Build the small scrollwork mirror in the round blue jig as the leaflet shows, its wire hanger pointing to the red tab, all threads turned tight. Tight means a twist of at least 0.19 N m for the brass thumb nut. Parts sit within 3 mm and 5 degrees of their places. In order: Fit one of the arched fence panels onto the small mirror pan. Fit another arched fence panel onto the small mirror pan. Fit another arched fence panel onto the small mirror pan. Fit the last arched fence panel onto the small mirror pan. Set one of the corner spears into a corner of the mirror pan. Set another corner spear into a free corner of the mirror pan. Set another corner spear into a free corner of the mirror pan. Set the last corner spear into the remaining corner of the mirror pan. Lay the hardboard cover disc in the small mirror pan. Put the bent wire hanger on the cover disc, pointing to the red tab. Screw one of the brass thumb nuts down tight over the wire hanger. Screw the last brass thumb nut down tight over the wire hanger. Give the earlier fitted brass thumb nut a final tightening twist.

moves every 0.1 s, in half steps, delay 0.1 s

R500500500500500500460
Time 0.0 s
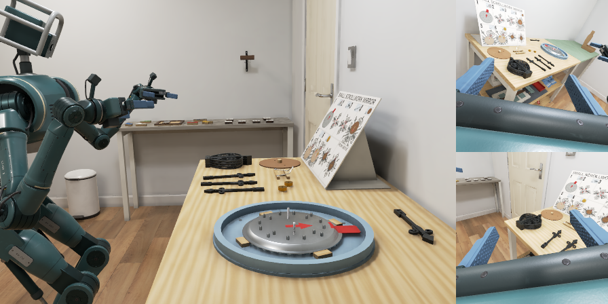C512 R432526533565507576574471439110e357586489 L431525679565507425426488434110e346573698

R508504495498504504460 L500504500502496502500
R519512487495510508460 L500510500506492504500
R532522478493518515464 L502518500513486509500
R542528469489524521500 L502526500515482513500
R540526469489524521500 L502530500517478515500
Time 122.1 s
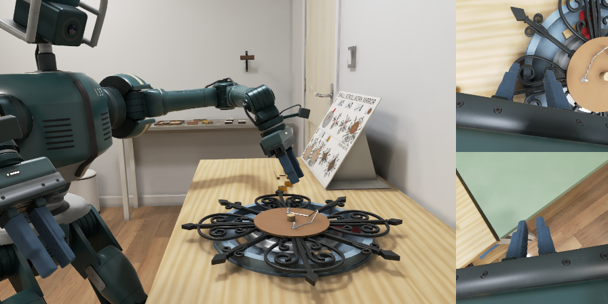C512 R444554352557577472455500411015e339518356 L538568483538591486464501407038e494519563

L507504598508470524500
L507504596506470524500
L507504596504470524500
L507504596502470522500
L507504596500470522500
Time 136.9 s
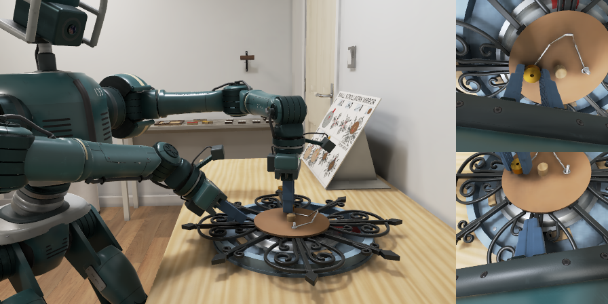C512 R501578443573565522529500404000e418525371 L527577451501600500455500411025e504520523

L500500500502604500500e498494502
L500500502502604500500
L500500500500606500500
L500500500500604500500
L500500500500604500500
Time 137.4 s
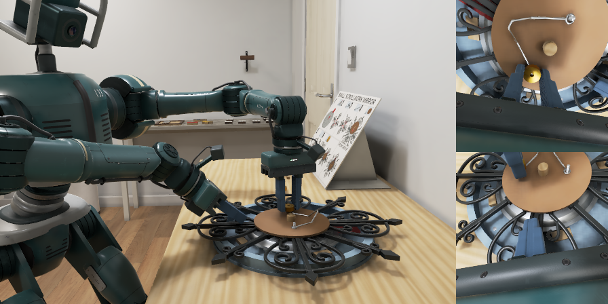C512 R501578443573565522529500404000e418525371 L527577451501600500401501488024e504520523

L500500500500604500500
L500500500502604500500
L500500500502604500500
L500500500500606500500
L500500500500604500500e500496502
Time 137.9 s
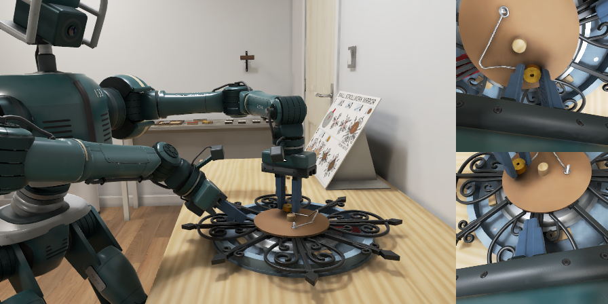C512 R501578443573565522529500404000e418525371 L527577451501600500435501576024e504521523

L500500500500606500500
L500500500500604500500
L500500502502604500500
L500500502502606500500
L500500500502604500500
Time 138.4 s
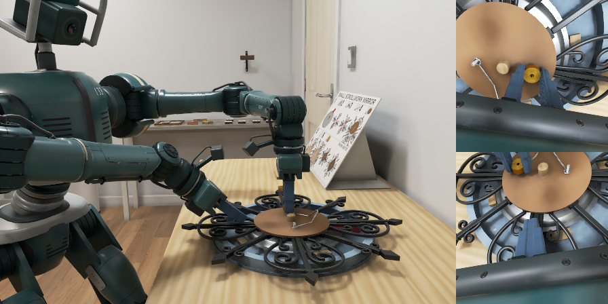C512 R501578443573565522529500404000e418525371 L527577451501600500529500596023e504521523

L500500500502604500500
L500500500502604500500
L500500500502598500510
L500500500502562500509
L500500500502522500500
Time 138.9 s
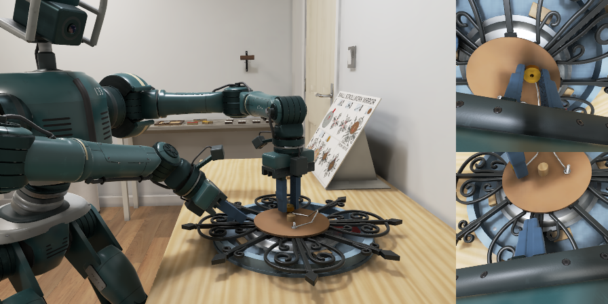C512 R501578443573565522529500404000e418525371 L527577451500600500591500542033e504521523

hold
L502502500500492500500
L502502500500456500500
L500500500500416500500e498492502
L500500500500398500500
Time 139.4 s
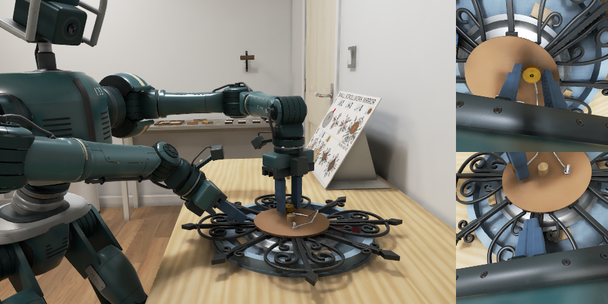C512 R501578443573565522529500404000e418525371 L527577451500600500573499568032e504521523

L502500500500396500500
L502500500498396500500
L500502500500396500500
L500500500500394500500
L500500500500394500500
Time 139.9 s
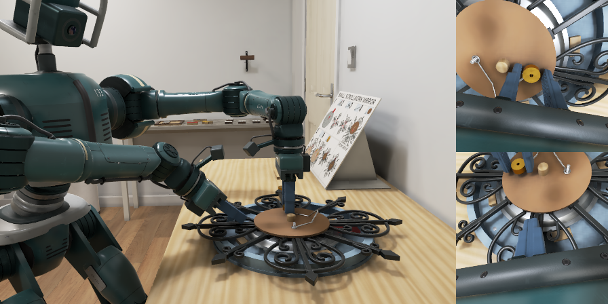C512 R501578443573565522529500404000e418525371 L527577451501600500484500599032e504521523

L502500500500396500500
L502502500500396500500
L500502500500394500500
L500500500498396500500
L500500500498396500500e500490502
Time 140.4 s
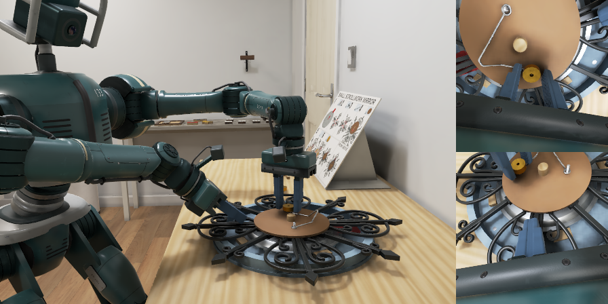C512 R501578443573565522529500404000e418525371 L527577451500600500409500541032e504521523

L500502500500396500500
L500500498500394500500
L502500500500396500500
L502500500500396500500
L500502500500396500500
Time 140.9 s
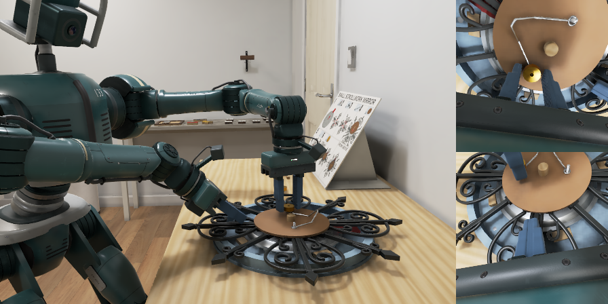C512 R501578443573565522529500404000e418525371 L527577451501600500416500446032e504520523

L500502500500396500500
L500502500500396500500
L500500500500396500500
L500500500500396500500
L502500500500396500500
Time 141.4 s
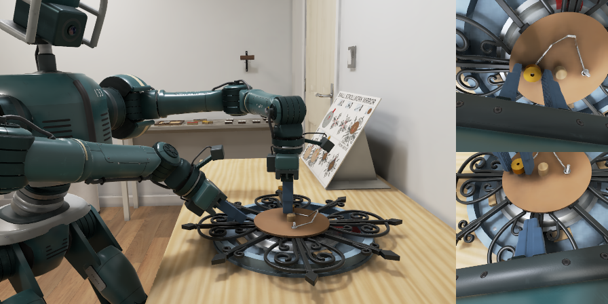C512 R501578443573565522529500404000e418525371 L527577451501600500499500400032e504520523

L502502500500398500500
L500502500500396500500
L500500500500396500500
L500500500498396500500
L500500498498396500500e500492500
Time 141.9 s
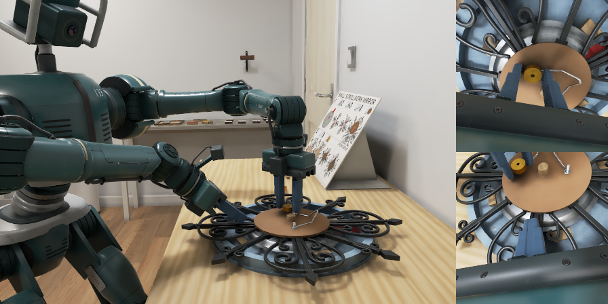C512 R501578443573565522529500404000e418525371 L527577451501600500582499443032e504520523

L500502500500394500500
L502500500500402500500
L502500500500440500500
hold
hold
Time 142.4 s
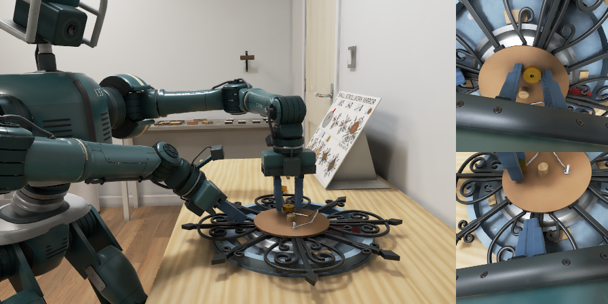C512 R501578443573565522529500404000e418525371 L527577452501600500600499507032e504519523

hold
L500502500500500500468
hold
hold
hold
L500500500500524502500
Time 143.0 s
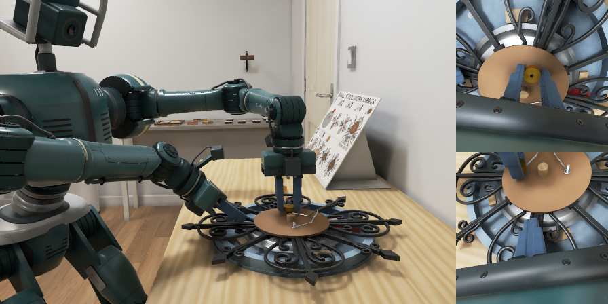C512 R501578443573565522529500404000e418525371 L527577451501600500600499507025e504519523

L500500500500566502500
L500502500500594500500
L500502500500604500500
L500502500500604500500
L498502500500604500500
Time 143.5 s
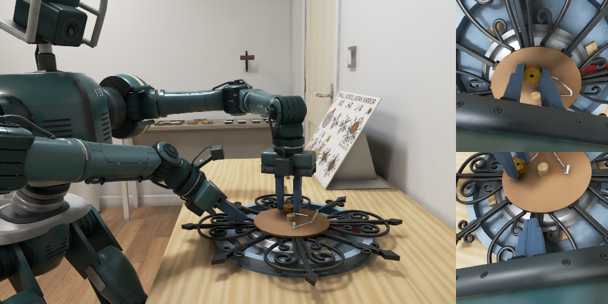C512 R501578443573565522529500404000e418525371 L527577451501600500580499439025e504520523

L498502500502604500500
L498502500502604500500
L498502500500604502500
L498502500500606502500e500496500
L498502500502604500500
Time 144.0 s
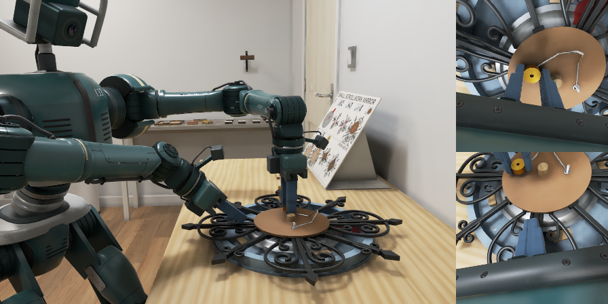C512 R501578443573565522529500404000e418525371 L528577451501600500493500400025e504520523

L498502500502604500500
L498500502502606502500
L498500502502606502500
L498500502500604500500
L500500500500604500500
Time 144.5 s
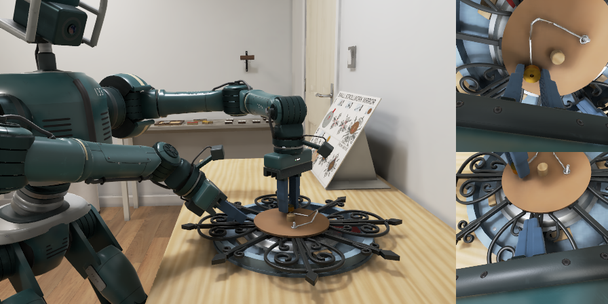C512 R501578443573565522528500404000e418525371 L527577451501600500413501451025e504520523

L500500500502604500500
L500500502502606500500
L500500502500606500500
L500500502500606500500
L500500500502606500500
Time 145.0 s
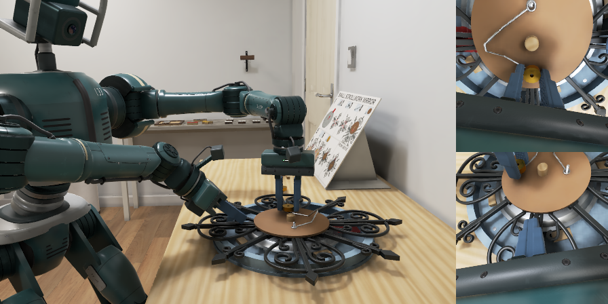C512 R501578443573565522528500404000e418525371 L527577451501600500411501545025e504521523

L500500500502604500500e500496496
L502500500500604500500
L502500500500606500500
L502500500500606500500
L502500500500604500500
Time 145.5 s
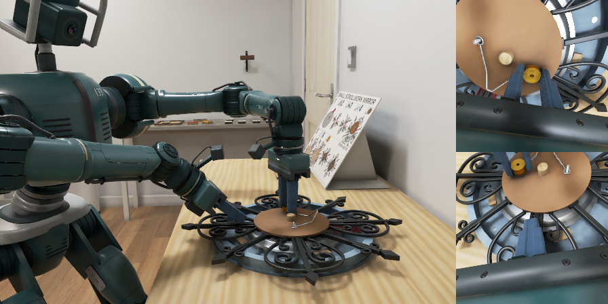C512 R501578443573565522529500404000e418525371 L527577451501600500489500599025e504521523

L502500500500606500500
L502500500502606500500
L502500500502604500500
L502502500500606500500e500492498
L502502500500580500510
